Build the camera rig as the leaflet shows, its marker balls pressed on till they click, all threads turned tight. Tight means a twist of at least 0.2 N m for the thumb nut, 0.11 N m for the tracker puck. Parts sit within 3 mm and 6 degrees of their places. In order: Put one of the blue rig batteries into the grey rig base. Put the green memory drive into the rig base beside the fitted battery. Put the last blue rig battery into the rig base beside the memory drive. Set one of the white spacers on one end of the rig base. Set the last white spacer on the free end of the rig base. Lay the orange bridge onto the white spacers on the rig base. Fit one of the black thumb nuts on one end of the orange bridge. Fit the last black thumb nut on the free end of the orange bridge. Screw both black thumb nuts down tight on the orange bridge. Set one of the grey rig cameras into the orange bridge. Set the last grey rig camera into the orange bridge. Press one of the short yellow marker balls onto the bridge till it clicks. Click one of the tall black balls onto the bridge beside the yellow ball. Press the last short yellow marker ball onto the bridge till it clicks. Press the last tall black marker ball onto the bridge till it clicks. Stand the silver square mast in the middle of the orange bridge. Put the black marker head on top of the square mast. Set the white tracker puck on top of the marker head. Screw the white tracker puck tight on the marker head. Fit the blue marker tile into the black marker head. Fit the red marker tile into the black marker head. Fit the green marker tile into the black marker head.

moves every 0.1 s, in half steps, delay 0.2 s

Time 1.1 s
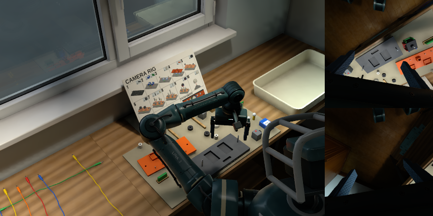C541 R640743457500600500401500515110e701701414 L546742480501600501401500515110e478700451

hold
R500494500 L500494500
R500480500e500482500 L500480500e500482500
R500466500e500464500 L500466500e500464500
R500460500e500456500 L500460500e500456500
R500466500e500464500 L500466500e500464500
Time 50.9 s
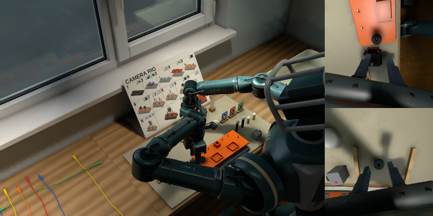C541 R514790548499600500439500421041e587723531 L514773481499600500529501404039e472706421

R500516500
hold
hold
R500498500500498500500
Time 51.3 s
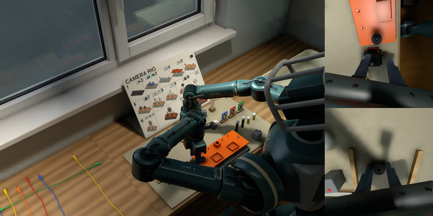C541 R514795547499600500439500421026e587725530 L514773481499600500529501404039e472706421

R505486497
R511472494500494500500
R532462482500486500500
R557460469500478500500
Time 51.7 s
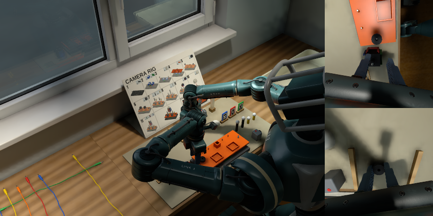C541 R515793547499600501440500420025e589723532 L514773481499600500529501404039e472706421

R578462459500468500500
R592466450498458498500
R602468443498450498500
R604470444498448498500e587468532
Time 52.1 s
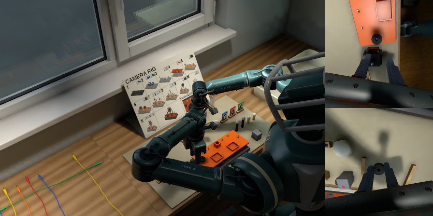C541 R531784538499600501461501408025e606715543 L514773481499600500529501404039e472706421

R601472445498450498500e581466523
R602472443498452498500
R593478448498460500500
R583486456498470500500
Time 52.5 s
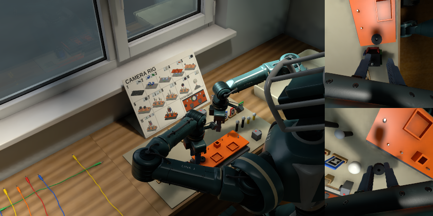C541 R551779528499600501493501400025e624708549 L514773481499600500529501404039e472706421

R556500469498482498500
R528512483500490498500
R511514494
hold
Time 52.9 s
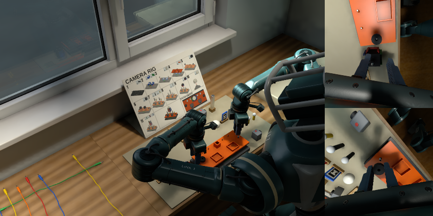C541 R566777520499600500512500401025e634708550 L514773481499600500529501404039e472706421

R500502500
hold
hold
R500504500
R500508500
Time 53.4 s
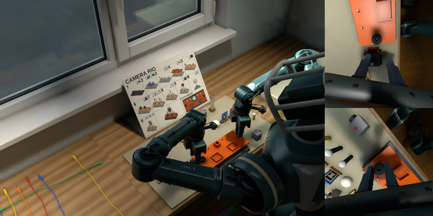C541 R567778519500600500513500401025e634708550 L514773481499600500529501404039e472706421

R500510500
R498510500
R498512500
R500512500
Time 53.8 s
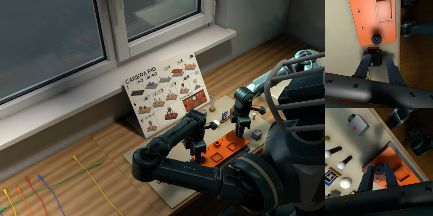C541 R567780519500600500513500401025e633709550 L514773481499600500529501404039e472706421

R502510500
R500510500
hold
R500500500
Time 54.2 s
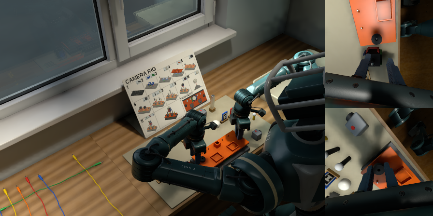C541 R567782519500600500513501401025e633711550 L514773481499600500529501404039e472706421

hold
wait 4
L511498508
L521498517
L534502525
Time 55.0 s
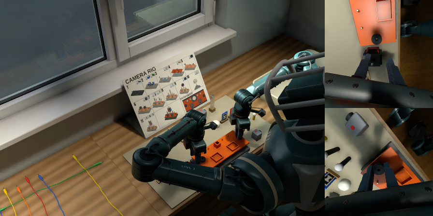C541 R567782519500600501513501401024e633711550 L515773482499600501529501404039e473706422

L541508529
L530516523
L512520511
L504514501
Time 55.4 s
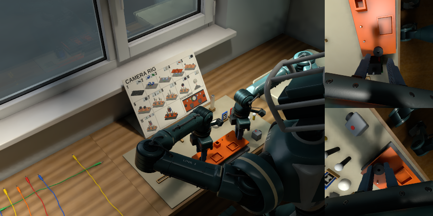C541 R567782519500600500513501401024e633711550 L522774487499600500529501404039e475707431

hold
L500500500
hold
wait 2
L500514500
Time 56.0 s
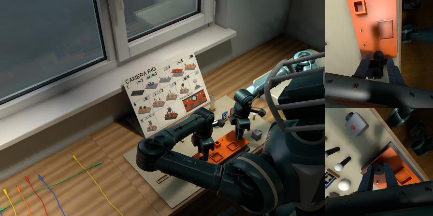C541 R567782519500600501513501401024e633711550 L522776488499600500529501404039e475708432

L500526500
L500530500
L500526500
hold
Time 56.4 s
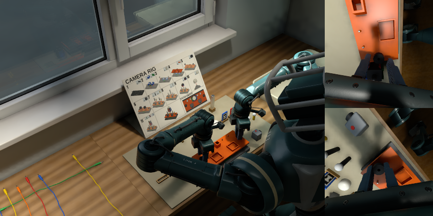C541 R567782519500600501513501401024e633711550 L522781487499600500529500404039e475710432

L500504500
hold
L500500500500500500475
hold
L500500500
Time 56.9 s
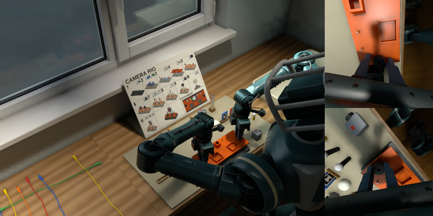C541 R567782519500600501513501401024e633711550 L522782488499600500529501404033e475711432

hold
hold
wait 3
R500500500498548500500 L500500500500548500500e500494500
R500500500498596500500 L500500500500596500500
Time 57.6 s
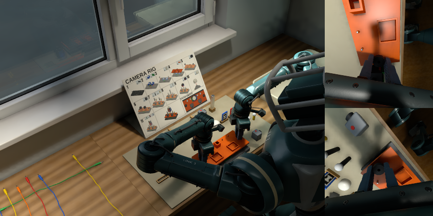C541 R567782519500600501513501401024e633711550 L522782488499600500529501404026e475711432

R500500500500616500500 L500500500500614500500
R500500500500618500500 L500500500500616500500e498498498
R500500500500616500500 L500500500500616500500
R500500500500618500500e500496500 L500500500500618500500
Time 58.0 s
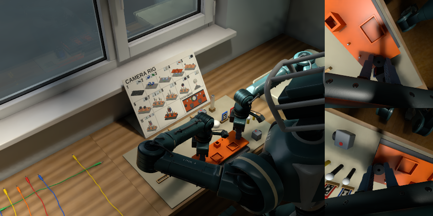C541 R566782519500600500448500414024e633711551 L522782488499600501464500407026e475710432

R500500500500616500500 L500500500500618500500
R500500500500612500500 L500500500500614500500e500496500
R500500500500586500500 L500500500498586500500
R500500500500556500500 L500500500500556500500
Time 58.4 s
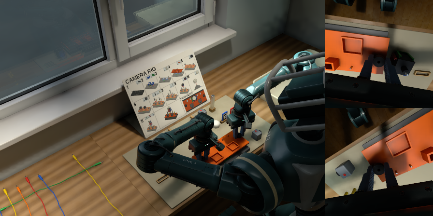C541 R566782519500600500401500484024e633711551 L522782488499600501405499468026e475710432

R500500500500542500500 L500500500500540500500
R500500500500538500500 L500500500500538500500
R500500500500538500500 L502500500500538500500
R500500500500544500500 L502500500500544500500
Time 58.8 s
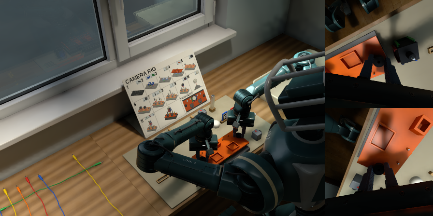C541 R566782519500600500404500527024e633711551 L522783488499600501400499510026e475710432

R500500500500572500500e500496500 L502500500500572500500e504496503
R500500500500600500500 L500500500500600500500
R500500500500614500500 L502500500500614500500
R500500500500612500500 L502500500500612500500e503498505
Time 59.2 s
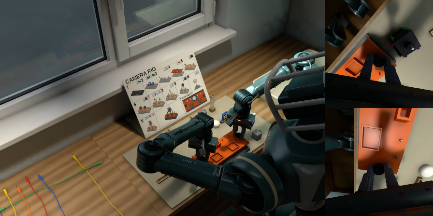C541 R566782519500600500433500574024e633711550 L522783488499600501421499561026e475710432

R500500500500582500500 L502500500500584500500
R500500500500554500500 L502500500500554500500
R500500500500542500500 L502500500498540500500
R500500500500538500500e500494500 L502500500498538500500
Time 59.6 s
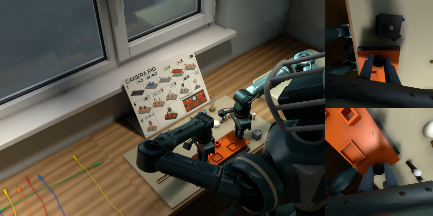C541 R566782519500600500486500599024e633712551 L522783488499600501469499595026e475710432

R500500500500538500500 L502500500500538500500
R500500500500544500500 L502500500500544500500
R500500500500570500500 L502500500498572500500
R500500500500600500500 L502500500498600498500e500496500
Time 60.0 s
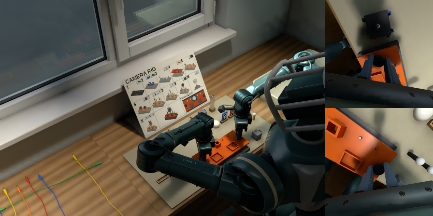C541 R566782519500600500516500599024e633711551 L522783488499600501498499600026e475710433

R500500500500614500500 L502502500500612498500
R500500500500616500500e500498500 L502502500500616500500
R500500500500616500500 L502502500500616500500
R500500500500616500500e498496500 L502502500500616500500e500498500
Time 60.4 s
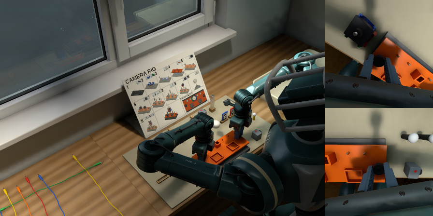C541 R566782519500600500578500562024e633712551 L522783488499600501566500575026e475710433

R500500500500616500500 L500502500500618500500
R500500500500608500500 L500502500500608500500
R500500500500568500500 L500502500500568500500
R500500500500526500500 L500502500500526500500
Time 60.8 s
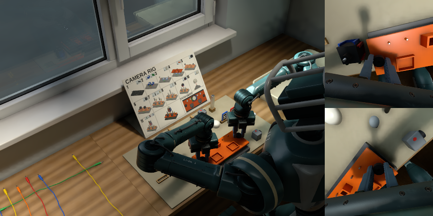C541 R566782519499600500596501473024e633711551 L522783488499600501599501489026e475711432

hold
hold
R500500500500500500512 L500500500500500500510
hold
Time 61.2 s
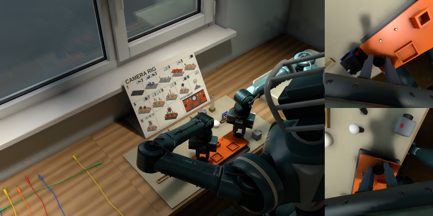C541 R566783519499600500592501462024e633712551 L522783488499600501598501478026e475711432

hold
hold
R500500500500492500500 L500500500500492500500
R500500500500452500500e496492499 L500500500500452500500e504494503
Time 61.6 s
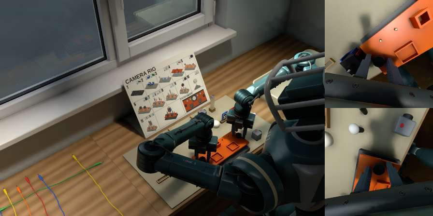C541 R566783519499600500592501462036e633712551 L522783488499600501597501478036e475711432

R500500500500408500500 L500500500500408500500
R500500500500388500500 L500500500500388500500
R500502500500384500500 L500500500500384500500e500500500
R500500500500382500500 L500500500500382500500
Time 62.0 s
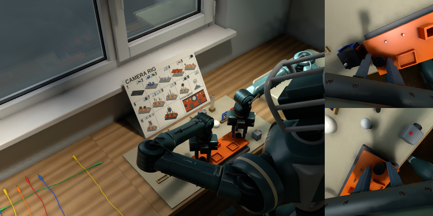C541 R566782519499600500600501506036e633711551 L522783488499600501597501523036e475711433

R500500500500384500500 L500500500500382500500
R500500500500384500500e498496500 L500500500500382500500e500498500
R500500500500384500500 L500500500500384500500
R500500500500384500500 L500500500500384500500
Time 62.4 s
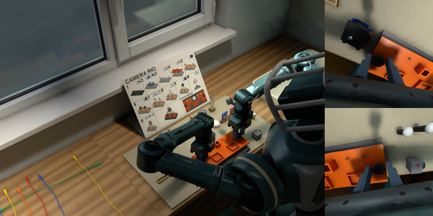C541 R566783519500600500559500581036e633711551 L522783488499600501544500590036e475711432

R500502500500382500500 L500502500500382500500e500498500
R500500500500382500500 L500500500500382500500
R500498500500382500500 L500500500500384500500
R500500500500384500500e496492499 L500500498500384500500e502498500
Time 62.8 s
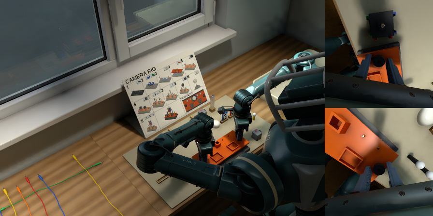C541 R566783519500600500476500597036e633712551 L522783488499600501460499591036e475710433

R500500500500384500500 L500500498500384500500
R500500500500384500500 L500500500500384500500
R500500500500384500500 L500500500500384500500e502500502
R500500500500384500500 L500500500500384500500
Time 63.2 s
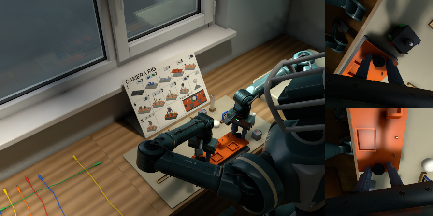C541 R566782519500600500410500544036e633711550 L522783487499600501404499529036e475711432

R500500500500382500500 L500500500500382500500
R500500500500384500500 L500500500500382500500e500500500
R500500500500384500500 L500500500500384500500
R500500500500384500500e500494500 L500500500500384500500
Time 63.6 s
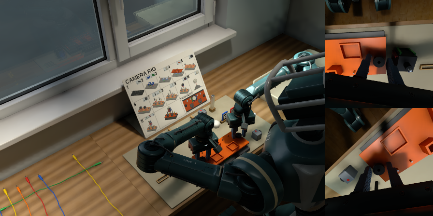C541 R566783519500600500408500460036e633712551 L522783487499600501417500445036e475711433

R500500500500382500500 L500500500500382500500
R500500500500382500500 L500500500500384500500e500498500
R500500500500392500477 L500500500500392500478
R500500500500432500500 L500500502500432500500
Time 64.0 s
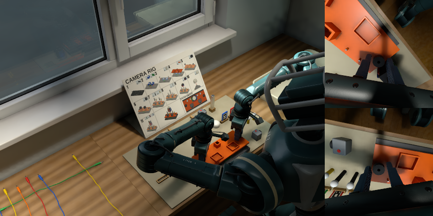C541 R566783519500600500472500404036e633711551 L522783487499600500489500401036e475711433

R500500500500474500500 L500500500500474500500
hold
R500500500500508500500 L500500500500508500500
R500500500500550500500 L500500500500550500500
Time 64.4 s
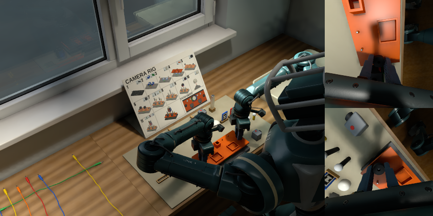C541 R566783519499600500513500401025e633711551 L522783488499600500530500405025e475711433

R500500500500592500500e498496500 L500500500500592500500e500496500
R500500500500612500500 L500500500500612500500
R500502500500618500500 L500500500500618500500
R500502500500616500500e498498500 L500500500500616498500e500498498
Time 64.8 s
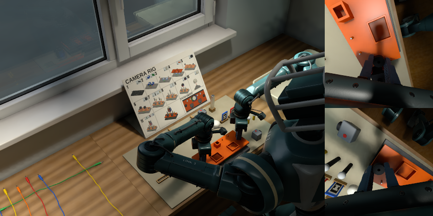C541 R566783519499600500468500405025e633711551 L522783488499600500484500401025e475711433

R500502500500616500500 L500500500500616498500
R500502500500618500500 L500500500500618500500
R500502500500618500500 L500500500500616500500e502498502
R500502500500616500500 L500500500500616500500
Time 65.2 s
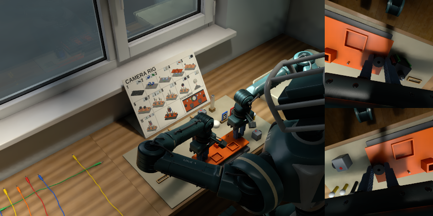C541 R566783519500600501407500464025e633711550 L522783487499600500414500449025e475711432

R500502500500616500500e498498500 L500500500500616500500
R500502500500616500500 L500500500500616500500
R498502500500616500500 L500500500500616500500e500496500
R498502500500616502500 L500500500500616500500
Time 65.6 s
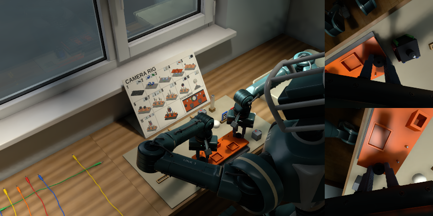C541 R566783519500600501413500549025e633711551 L522783487499600500405499533025e475711432

R498502500500618502500e502500500 L502500500500618500500
R498502500500618500500 L502500500500618498500
R498502500500616500500 L502500500498618500500e502496502
R498502500500616502500e502500500 L502500500498616500500
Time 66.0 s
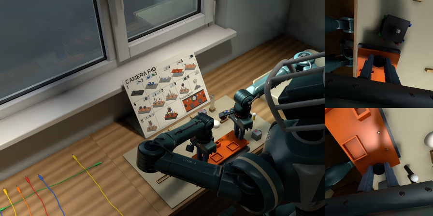C541 R567783519500600500481500598025e633711551 L522783488499600501464499593025e475711432

R498502500500618502500 L502500500500618500500
R500502500500618500500 L500500500500618498500
R500502500500616500500e500502500 L500502500500616498500
R500502500500616500500 L500502500500614500500
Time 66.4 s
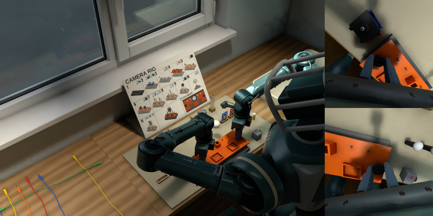C541 R566783519500600500563500577025e633712551 L522783488499600500549500587024e475710433

R500502500500616500500e500498500 L500502500500618500500e500496500
R500502500500616500500 L500502500500616498500
R500502500500610500500 L500502500500610500500
R500502500500568500500 L500502500500568500500
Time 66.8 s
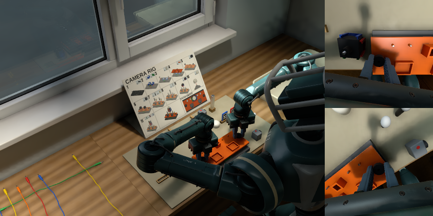C541 R566783519500600500600500502025e633711551 L522783487499600501598501519024e475710433

R500502500500524500500
hold
hold
R500502500500500500510 L502500500500500500512
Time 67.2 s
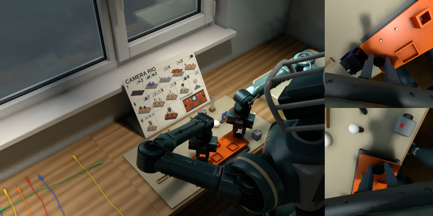C541 R566783519500600500592500461025e633712551 L522783487499600501598501478024e475711432

hold
hold
hold
R500500500500490500500 L498500502500492500500
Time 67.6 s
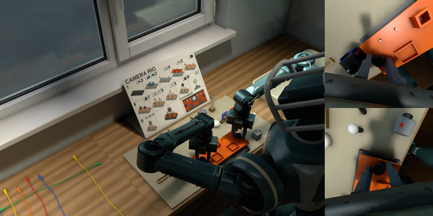C541 R566783519500600500592500461035e633712551 L522783488499600501598501478036e475711433

R500500500500450500500e500494500 L498500502500452500500e498496498
R500500500500408500500 L500500500500408500500
R500498500500388500500 L500500500500388500500e500498500
R500500502500384500500 L500502500500384500500
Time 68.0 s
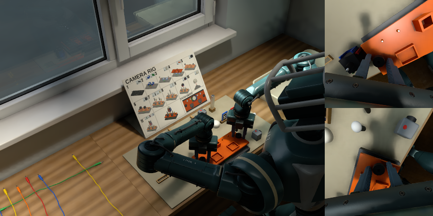C541 R567783519500600500599500485035e633712551 L522783488499600501600501503036e475711433

R498500502500384500500 L500500500500384500500
R500500500500384500500e500496500 L500500500500382500500e500498500
R500500498500384502500 L500500500500384500500
R500500500500382502500 L500500500500384500500
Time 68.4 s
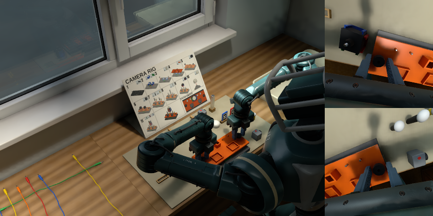C541 R566783519500600500575500566035e633712551 L522783488499600500563500578036e475711433

R500500500500384500500 L500500500500384500500e498498498
R500500500500384500500 L500500500500382500500
R500500500500384500500 L500500500500384500500
R500500500500382500500e498494500 L500500500500384500500e504498503
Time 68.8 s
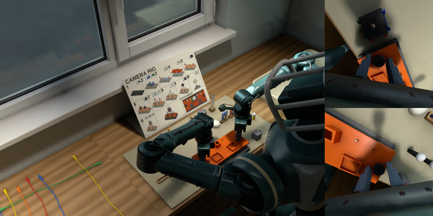C541 R566783519500600500498500600035e633712551 L522783488500600501481499598036e475711432

R500500500500384500500 L500500500500384500500
R500500500500384500500 L500500498500382500500
R500500500500384500500 L500500498500384500500e500500500
R500500500500382500500 L500500500498382500500
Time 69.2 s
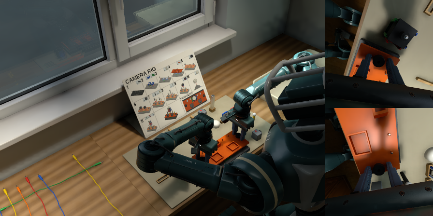C541 R566783519500600500422500563035e633711551 L522783488499600501413499549036e475711432

R500500500500382500500 L500500500500384500500
R500500500500384500500e500496500 L500502500500384500500e500498500
R500500500500384500500 L500500500500382500500
R500500500500382500500 L500500500500382500500
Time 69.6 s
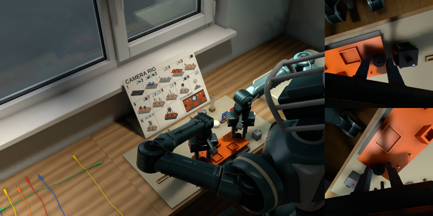C541 R566783519500600500402500481035e633711551 L522783487499600501406500465036e475711432

R500500500500384500500 L500500500500384500500e498500498
R500500500500384500500 L500500500500384500500
R500500500500384500500e500494500 L502500500500384500500
R500500500500392500478 L500500500500392500477
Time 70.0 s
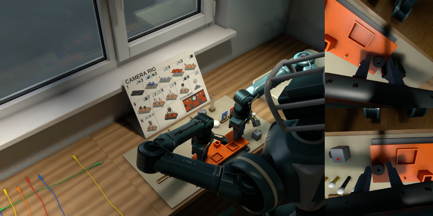C541 R566783519500600500452500412035e633712551 L522783487499600501468500405036e475711432

R500500500500432500500 L500500502500432500500
R500500500500476500500 L500500500500476500500
L500500500
R500500500500508500500 L500500500500508500500
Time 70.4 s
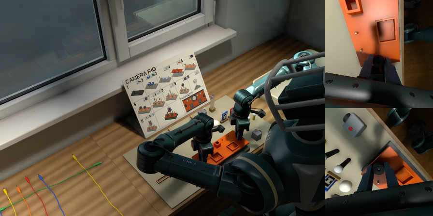C541 R566783519500600500512500401025e633711551 L522783488500600500530501405026e475711432

R500500500500548500500 L500500500500550500500e500494500
R500500500500592500500 L500500500500592500500
R500500500500614500500 L500500500500614500500
R500500498500616500500e500498500 L500500500500616500500e500498500
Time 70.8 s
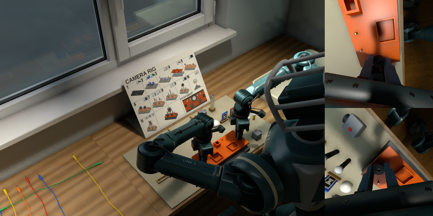C541 R566783519500600500489500401025e633711551 L522783488500600501505501400026e475711432

R500500498500616500500 L500500500500616500500
R500502498500616500500 L500500500500616500500
R500502498500618500500e500498500 L500500500500618500500e500496500
R500502498500618500500 L500500500500618500500
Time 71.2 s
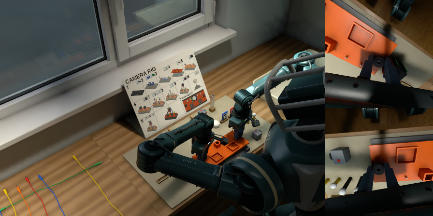C541 R566783519500600500417500444025e633712551 L522783488499600501428500431026e475711432

R500502498500616500500 L500500500500618500500
R498502498500618500500 L500500500500618500500e500498500
R498502498500618500500 L500500500500616500500
R498502498500616502500e500498500 L500500500500616500500
